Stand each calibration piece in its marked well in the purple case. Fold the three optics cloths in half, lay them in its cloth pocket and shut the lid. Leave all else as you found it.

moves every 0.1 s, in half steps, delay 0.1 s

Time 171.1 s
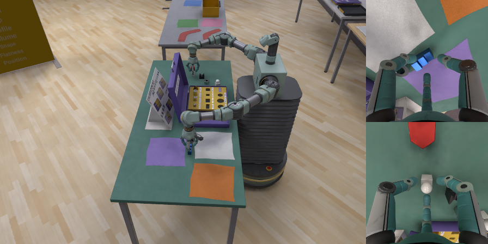C542 R517832795500600500583500444046t500469646i527515647m473515647e587761805 L505829559500600500489500401050t500533647i528483647m471483647e575768571

L504536502
L504530502
L504520502
L504514502
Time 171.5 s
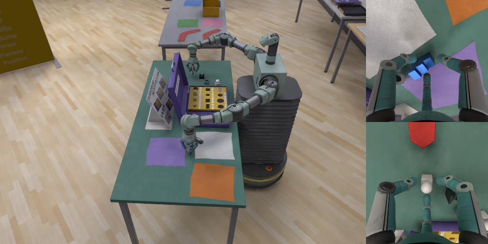C542 R517832795500600500583500444046t500469646i527515647m473515647e587761805 L505835559500600500489500401050t500533647i528483647m471483647e575771571

hold
hold
hold
Rt500503501i496498500m504498500 Lt500494500i496502500m504503500
Rt500504501i495498500m505498500 Li495503500m505503500
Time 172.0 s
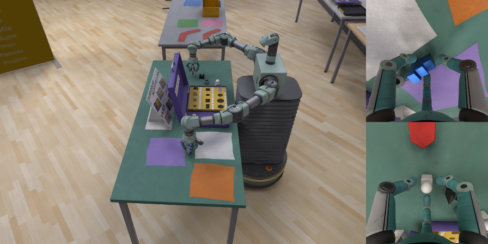C542 R517832795500600500583500444044t500470646i527515647m474515647e587761805 L505836559500600500489500401048t500532647i528484647m472484647e575772571

Rt500505500i495498500m505497500 Lt500493500m505503500
Rt500506500i495497500m505497500 Lt500493500i495503500m505503500
Rt500506500i495497500m505497500 Lt500494500i495503500m505503500
Rt500505500i495497500m505497500 Lt500493500i495503500m505503500
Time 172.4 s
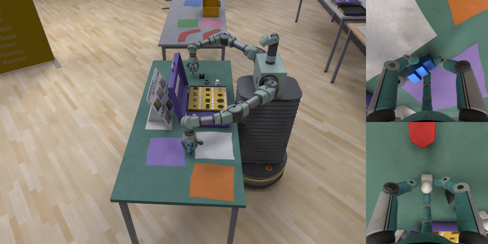C542 R517832795500600500583500444030t500477647i520512647m480512647e587761805 L505836559500600500489500401033t500523647i522487647m478488647e575772571

Rt500506500i495497500m505497500 Lt500496500i495503500m505503500
Rt500506500i495497500m505497500 Lt500499499i495503500m505503500
Rt500506500i495497500m505497500 Li499501500m503501500
Rt500504498i496498498m504498498 Lt500492497i493504496m507504496
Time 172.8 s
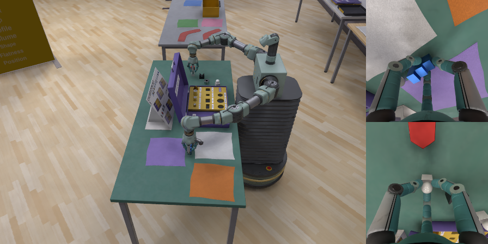C542 R517832795500600500583500444021t500482648i516509648m484509648e587761805 L505836559500600500489500401027t500521647i519489648m482490648e575772571

Rt500508496i489494494m511494494 Lt500486495i486507493m514507493
Rt500513492i483490489m517490489 Lm513507493
Rt500514492i482489489m518489489 Lt500490496i487507493
Ri483490490m517490490 Lm513506493
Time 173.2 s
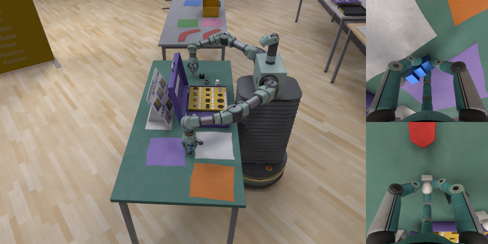C542 R517832795500600500583500444017t500483646i515508646m486509646e587761805 L505836558500600500489500401022t500517646i518490646m483491646e575772571

Rt500513494
hold
hold
hold
R502478502 L504478502
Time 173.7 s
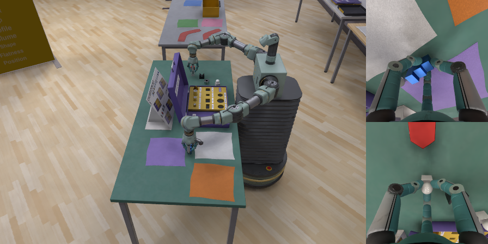C542 R517832795500600500583500444017t500483646i515508646m486509646e587761805 L505836559500600500489500401022t500517646i518490646m483491646e575772571

R504458500 L504458504
R506434496 L509436511
R511424485 L516428525t500492497i486506494m513504494
R522432466 L525442546t500491496i484507492m515505493
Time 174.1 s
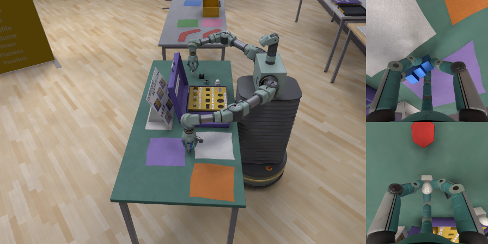C542 R518824795500600500583500444017t500483646i515508646m486509646e588756805 L505829560500600500489500401021t500516646i518490646m483491646e577767569

R534454444 L537464570500498500500t500490495i482508491m517506491
R545476427 L546482585t500489494i480509489m519508490
R550488416500498498500 L549486593
R552492412 L549488595502498500500t500490495
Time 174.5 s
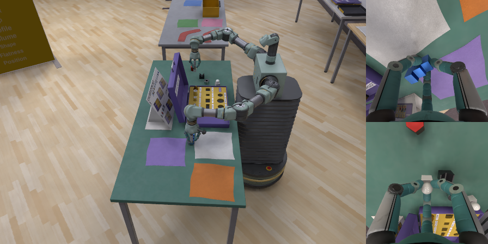C542 R524817784500600500583500444017t500483646i515508646m486509646e591752807 L512823572500600499490499400021t500515645i518490646m483491646e583764563

R552492410 L549490595
R552494410500498500500 L549490593502496498500
R552494410 L549490593
R548494408 L547492595
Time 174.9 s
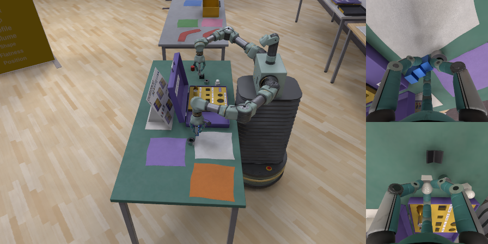C542 R533816767500600501584500445017t500483646i515508646m486509646e591751806 L520822590500600500492500400021t500515645i518490646m483491646e585764561

R544494407 L543492597
R533496403 L537494598t500490496i480508489m519507490
R525498400 L531496598
R519498398 L527496600
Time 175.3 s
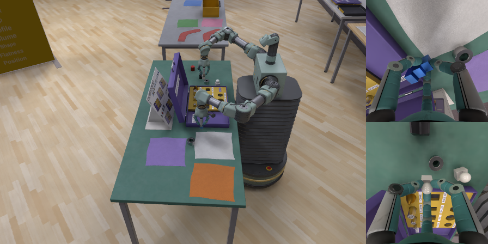C542 R540815750500600501584501446017t500483646i515508646m486509646e586750801 L528821608500600500492500400021t500515646i518490646m483491646e582764564

R517498399e452492439 L527496602
R517498399 L527496602
R517498399 L529496602
R517500399i483490490m516489491 L527496602m520506489
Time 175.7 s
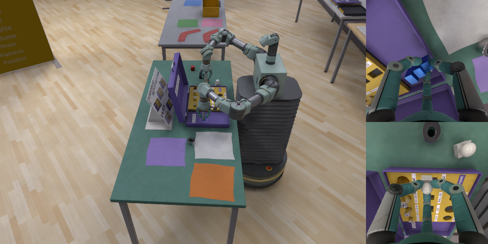C542 R543816730500600501584500446017t500483646i515508646m486509646e577748789 L532821626500600500492500400021t500515646i518490646m483491646e574765572

R515502401 L527496602
R510512417 L527496602
R506522437 L529496600
R503528462 L527496600
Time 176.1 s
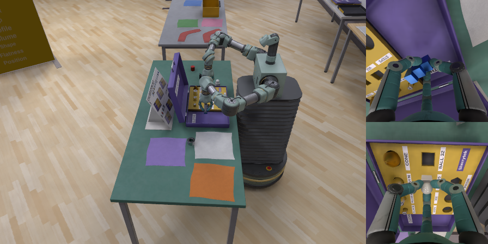C542 R545817713500600501584500446017t500483646i514508646m486508646e570750777 L537821645500600500492500400021t500515646i518490646m484490646e566766583

R502524476 L527498600
R503514488 L522506587t500491496i479507490m520507490
L517516567
R502498500 L511522541
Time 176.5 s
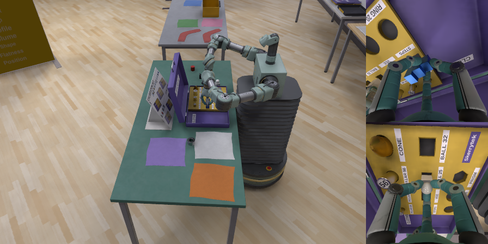C542 R545822709500600500584500446017t500483646i514508646m486508646e568752774 L541822662500600500492500400021t500515646i518489646m484490646e559767596

L508522526
L503512512
L502504506
hold
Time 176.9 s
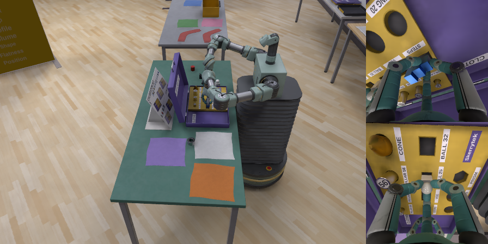C542 R545822709500600500584500446017t500483646i514508646m486508646e568752774 L542826667500600500492500400021t500515646i518489646m484490646e558770599

Lt500492497i479508489
L502496500
hold
hold
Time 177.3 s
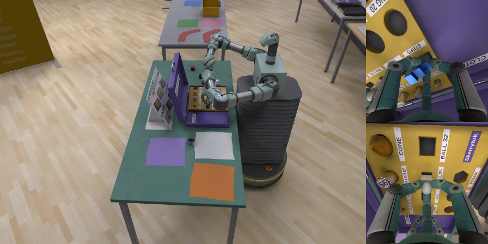C542 R545822709500600500584500446017t500483646i514508646m486508646e568752774 L542826667500600500492500400021t500515646i518489646m484490646e558770599

L500496498
hold
hold
Lt500493496m521506489
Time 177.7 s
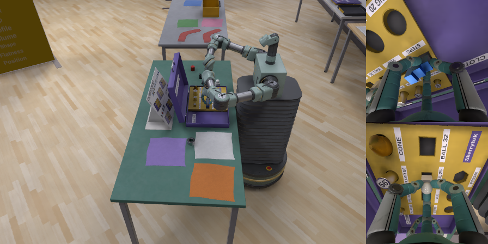C542 R545822709500600500584500446017t500483646i514508646m486508646e568752774 L541826667500600500492500400021t500515646i518489646m483490646e558770599

Ri484489490m516490490
hold
hold
L502498500
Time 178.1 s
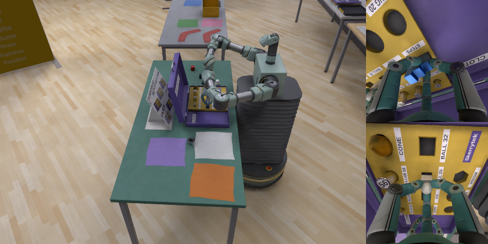C542 R545822709500600500584500446017t500483646i515508646m486508646e568752774 L541826667500600500492500400021t500515646i518489646m484490646e558770599

L502502500502500500500
L502506500502502500500t501494497i478507488
L502506500504502498500
L502506500
L502506500502502500500m521505490
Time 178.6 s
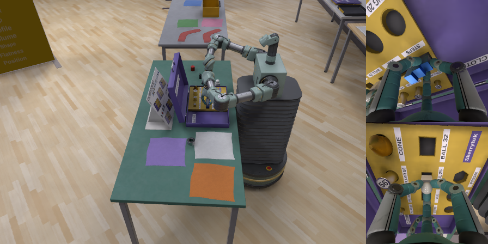C542 R545822709500600500584500446017t500483646i515508646m486508646e568752774 L541827667501600502491502400021t500515646i518489646m484490646e558772598

L502506500
L504508500
L504508500t501494498
L502508500
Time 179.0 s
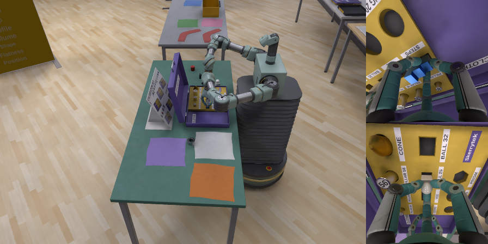C542 R545822709500600500584500446017t500483646i515508646m486508646e568752774 L542829667501600502490502400021t500515646i518489646m483490646e558773597

L502506500
L502506502
L502506502
L502506502m521505489
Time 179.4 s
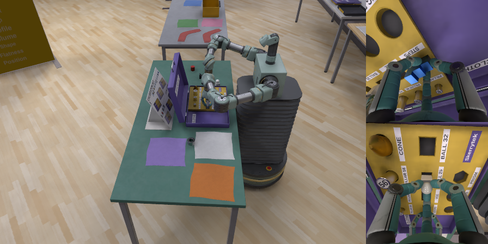C542 R545822709500600500584500446017t500483646i515508646m486508646e568752774 L542831667501600502490502400021t500515646i517489646m483490646e558774598

L502504500
L502504500
L502502500i478506488
L502502500t501495497
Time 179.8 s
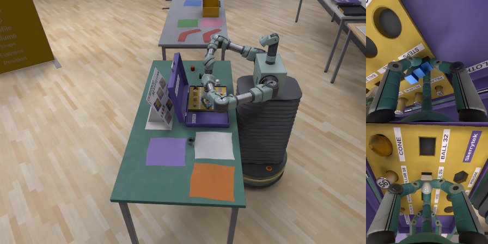C542 R545822709500600500584500446017t500483646i515508646m486508646e568752774 L541832667501600502490502400021t500515646i518489646m483490646e558775597

L502496500
Lt501495498
Lt501495498
Lt501495498
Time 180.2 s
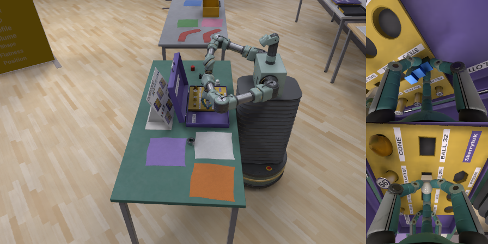C542 R545822709500600500584500446017t500483646i515508646m486508646e568752774 L541832667501600502490502400021t500515646i517489646m483490646e558775597

Lt501495498
Lt501495498
Lt501495498
R502500500 Lt501495498
R502504500502498498500 Lt501495498
R502508500 Lt501495498
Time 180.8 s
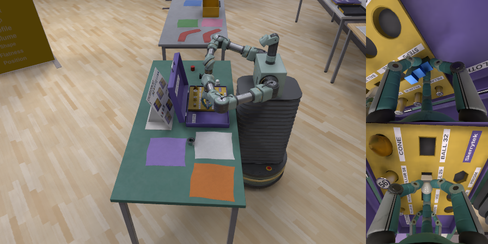C542 R545822709501600501584500446017t500483646i515508646m486508646e568753774 L541832667501600502490502400021t500515646i517489646m483490646e558775597

R502508500502498498500 Lt501495498
R502506500 Lt501495498
R504506500 Lt501495498
R504508502m515490491 Lt501495498
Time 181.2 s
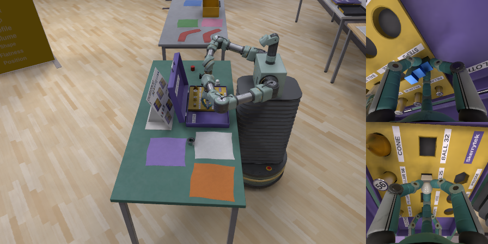C542 R545824709502600501585499447017t500483646i515508646m486508646e567753773 L541832667501600502490502400021t500515646i517489646m483490646e558775597

R502508502 Lt501495498
R502508502 Lt501495498
R502508500 Lt501495498
R502508500 Lt501495498
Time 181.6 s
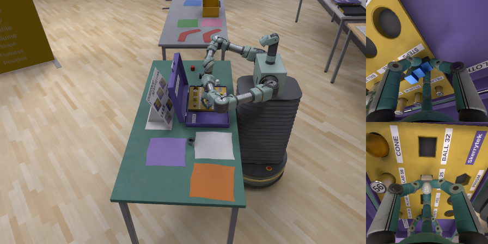C542 R545826709502600501585499447017t500483646i515508646m486508646e567755773 L541832667501600502490502400021t500515646i517489646m483490646e558775597

R502508500 Lt501495498
R502506500 Lt501495498
R502504500 Lt501495498
R502504500 Lt501495498
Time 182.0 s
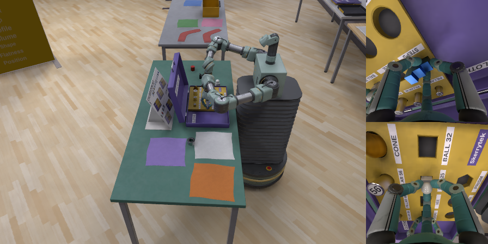C542 R545828709502600501585499447017t500483646i515508646m486508646e567756773 L541832667501600502490502400021t500515646i517489646m483490646e558775597

R502504500 Lt501495498
R502504500 Lt501495498
R504502500 Lt501495498
Lt501495498
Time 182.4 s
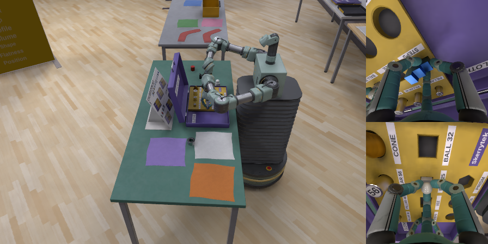C542 R545829709502600501585500447017t500483646i515508646m486508646e566757773 L541832667501600502490502400021t500515646i517489646m483490646e558775597

R504500502 Lt501495498
R502500502 Lt501495498
Lt501495498
Lt501495498
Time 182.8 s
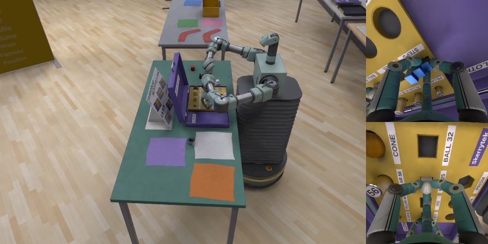C542 R545829709502600502585499447017t500483646i514508646m486508646e566757773 L541832667501600502490502400021t500515646i517489646m483490646e558775597

Lt501495498
Lt501495498
Rt500509496i489493494m510493495 L502498502t500497499i485505494m514504494
Rt500502499i497498499m502498499 Lt500499500i496501499m504501499
Rt500499500i501500500m499500500 L502496502t500501500i501499500m499499500
Rt500498500i502501500m498501500 Lt500502500i502499500m498499500
Rt500497500i503502500m498502500 Lt500504499i502498499m498498499
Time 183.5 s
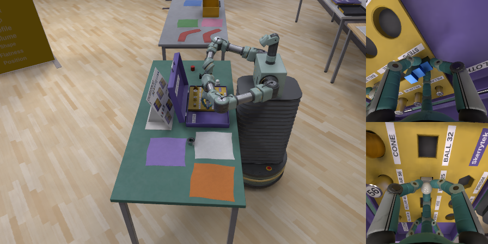C542 R545829709502600502585500447020t500481647i515508646m484508646e566757773 L541832667501600502490502400024t500516646i519488647m482489647e558775598

R502498500t500495500i505503501m496503500 Lt500507500i504498500m496497500
Rt500493500i509505501m494504500 Lt500511501i507496500m493496500
Ri510506501 Li505498500m495498500
Ri505503500 Li502500500m497499500
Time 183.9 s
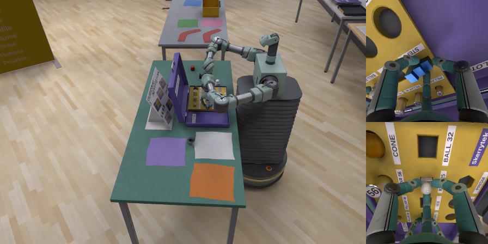C542 R545829709502600502585499447032t500475647i521512646m479512646e566757773 L541832667501600502490502400038t500526647i524485647m477486646e558775598

R502492500t500496500i504503500m495503500 L502492500t500505500i503499500m496498500
R502474500t500492500i506504500m492505500 L504476498t500513500i510495500m489494500
R502454504 L502454494t500515500i512493500m487493500
R501434512t500495500 L499434488
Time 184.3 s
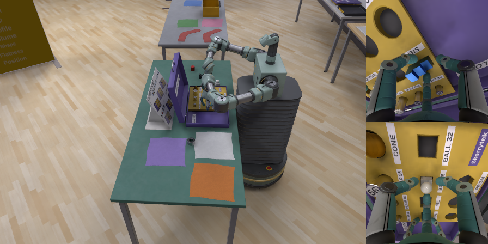C542 R545827709502600501585499447047t500468647i528516646m473516646e567754773 L541830667501600502490502400056t500536647i531482647m469482647e558772597

R500430526500498500500 L496428476m495497500
R497446550500492500500 L489442455498502500500
R493470577500486500500 L479464433498504500500
R491488595500482500500 L472484416498506500500
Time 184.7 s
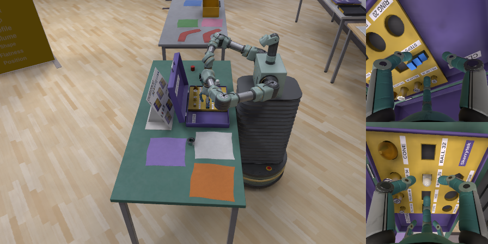C542 R544816715501600501586500449054t500465647i530518646m470517646e572748780 L540819661501600502490502401071t500544647i538478647m462478646e561765592

R489496603498482500500 L470492408498508500500
R491498605498482502500 L469494404498508500500
R491498605500482502500 L471496404498508500500
R491498605500482502500 L471498404498508500500
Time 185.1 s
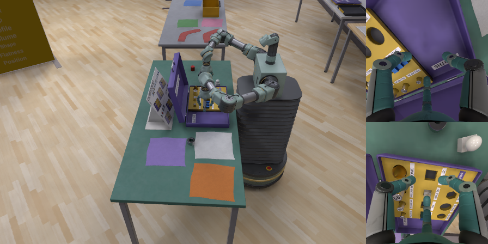C542 R542816734501600500592500460054t500465647i530518646m470517646e581748794 L534817644501600501485501401072t500544647i538478646m462478646e568763580

R489500605500482500500 L469496404498506502500
R489500605500480500500 L469496404498506502500
R487502605500480500500 L469496404498506502500
R487504603500478502500 L469496404498508500500
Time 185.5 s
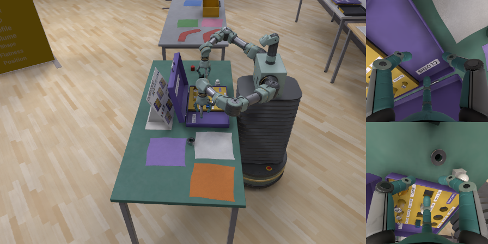C542 R540816753500600500596500471054t500465647i530518646m470517646e590750805 L528817626501600500481500402072t500544647i538478646m462478646e575762572

R485506603500478502500 L467496404498508500500
R485506603500476500500 L467498404498508500500
R485510599502478500500 L463502406500508502500
R490516581502482500500 L460504409500508502500
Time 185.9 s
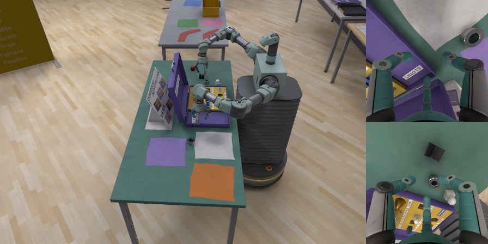C542 R537817773500600499599500485054t500465647i530518646m470517646e597752811 L521817608501600500476500403072t500544647i538478646m462478646e579762567

R494524559502488502500 L458506409500508502500
R498526536 L456506409498510500500
R502524522500498500500 L458508415498510500500
L465516430
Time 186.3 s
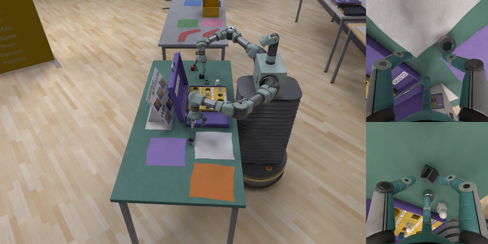C542 R535822783500600500600500492054t500465647i530518646m470517646e599754813 L513819591501600500470500405072t500544647i538478646m462478646e579762567

L476522450498504502500
L486526469
R504498500 L493522482
L497512492
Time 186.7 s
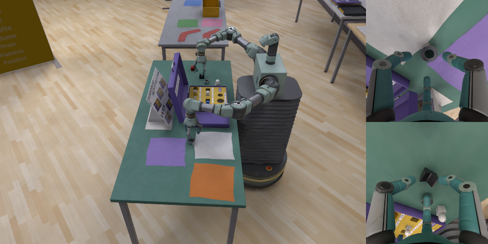C542 R535823784500600500600500493054t500465647i530518646m470517646e599755814 L508823582500600500467500405072t500544647i538478646m462478646e578764568

hold
hold
hold
hold
R502504500 L502508500
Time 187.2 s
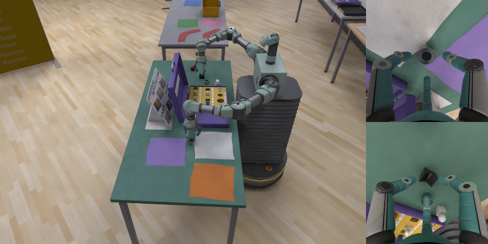C542 R535823784500600500600500492054t500465647i530518646m470517646e599755814 L508825581500600499467499405072t500544647i538478646m462478646e578765568

R502514500 L502518502
R504528500500498500500 L504534502502500500500
R504536500 L504542502
R504540502 L504542500
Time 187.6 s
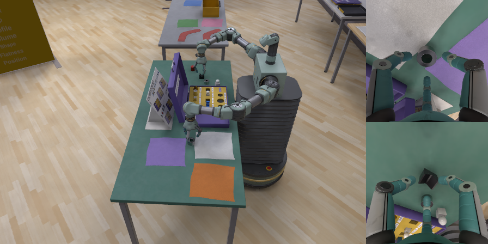C542 R535828784500600500600500493054t500465647i530518646m470517646e598757814 L508830581500600500467500405072t500544647i538478646m462478646e578768568

R504540502 L502536502
R504536502 L502526502
R506530500e492512497 L504516502
R504522500 L504508500
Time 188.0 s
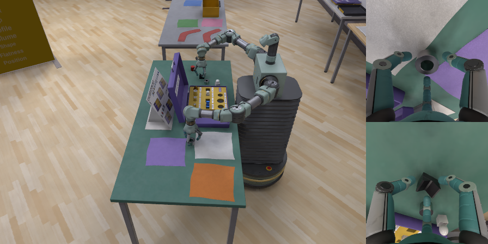C542 R536835784500600500600500493054t500465647i530518646m470517646e598761814 L508836581500600500467500405072t500544647i538478646m462478646e577771568

R504514500500498502500
R502506500 L502498500
hold
hold
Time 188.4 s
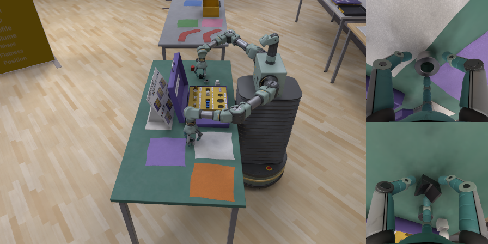C542 R536838784500600500600500494054t500465647i530518646m470517646e598761814 L508837581500600500467500405072t500544647i538478646m462478646e578771568

Rt500504500i497498500m503498500 Lt500495500i496502500m504502500
Rt500505500i496498500m504498500
Rt500505500i496498500m504498500 Lt500495500i496502500m504502500
Rt500505500i496498500m504498500 Lt500494500i496503500m504503500
Rt500505500i496498500m504498500 Lt500494500i496503500m504503500
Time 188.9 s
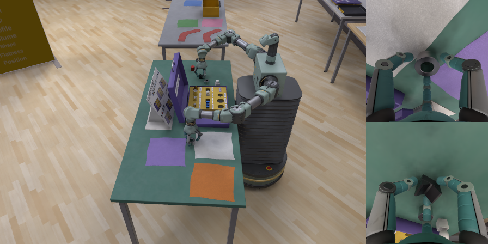C542 R536838784500600500600500494044t500471647i526515646m474515646e598761814 L508837581500600500467500405061t500538647i534481647m466481647e578771568

Rt500505500i496498500m504498500 Lt500494500i496503500m504503500
Rt500505500i496498500m504498500 Lt500494500i496502500m504502500
Rt500499500i496498500m504498500 Lt500497500i496502500m504502500
Rt500502499i500499500m501500500 Lt500500499i496502500m504502500
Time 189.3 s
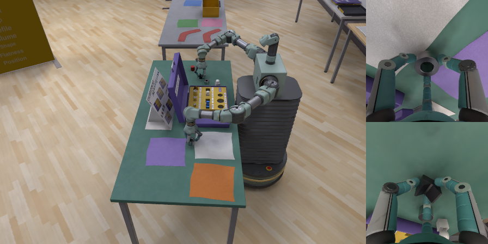C542 R536837784500600500600500494037t500474647i523513647m477513647e598761814 L508837581500600500467500405050t500532647i529483647m471483647e578771568

Rt500508497i492495497m508495497 Li499500500m501501500
Rt500516494i484491492m516491492 Lt500491497i492505497m508504497
Rt500520491i479488488m522488488 Lt500484496i484509494m516509494
Rt500517492i479489489 Lt500479493i478513490m522512490
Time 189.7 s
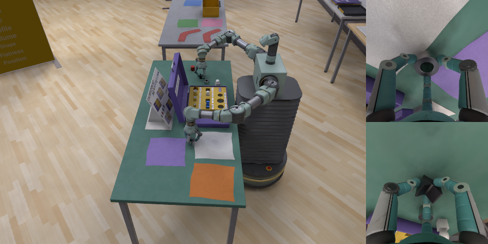C542 R536838784500600500600500494031t500478646i521511645m479511646e598761814 L508837581500600500467500405047t500531646i528484646m472484646e578771568

Lt500481493
Rt500514494 Li479514490
Ri479490490
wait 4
Ri479491490m521491490 L504496502
hold
L504494502
hold
hold
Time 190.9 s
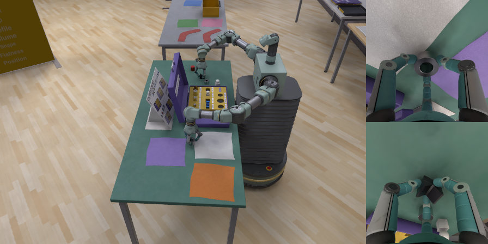C542 R536838784500600500600500494030t500478645i521511646m479511645e598761814 L508837581500600500467500405046t500530646i527484646m473484646e578771568

hold
R504476500i478491489m522492489
R504454500
R502424500
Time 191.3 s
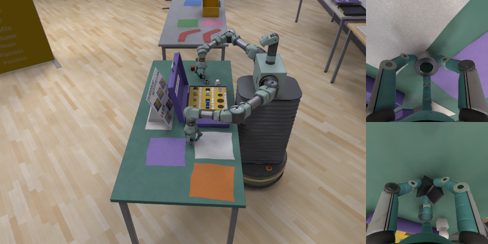C542 R536835784500600500600500494030t500479645i521512646m479512646e599760815 L508837581500600500467500405046t500530646i528484646m473484646e578771568

R502408496500502500500
R505416484500510500500
R510438465500518500500
R513464449500528498500
